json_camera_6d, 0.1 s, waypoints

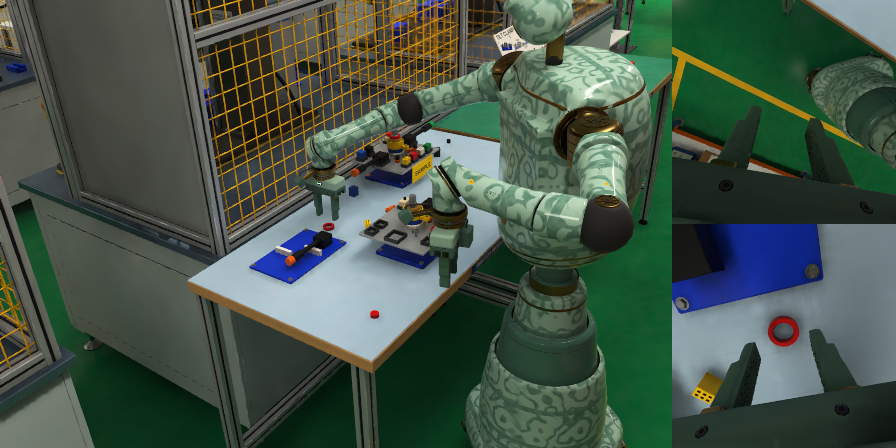R -25 -30 1999, 6 87 49, -79 -25 56, 48. L 226 101 1393, 7 87 49, 38 -47 79, 43. Base. Camera 990, -7 -87 -49
{"right": {"position": [-0.025, -0.030, 1.999], "rotation": [-0.611, 0.420, -0.671, -0.789, -0.255, 0.559], "gripper": 0.048}, "left": {"position": [0.226, 0.101, 1.393], "rotation": [-0.922, -0.130, 0.365, 0.382, -0.472, 0.795], "gripper": 0.043}, "base": [0.000, 0.000, 0.000]}

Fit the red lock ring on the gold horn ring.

{"right": {"position": [-0.023, -0.009, 2.011], "rotation": [-0.611, 0.419, -0.672, -0.788, -0.246, 0.564], "gripper": 0.048}, "left": {"position": [0.227, 0.101, 1.393], "rotation": [-0.922, -0.130, 0.365, 0.381, -0.472, 0.795], "gripper": 0.043}, "base": [0.000, 0.000, 0.001]}
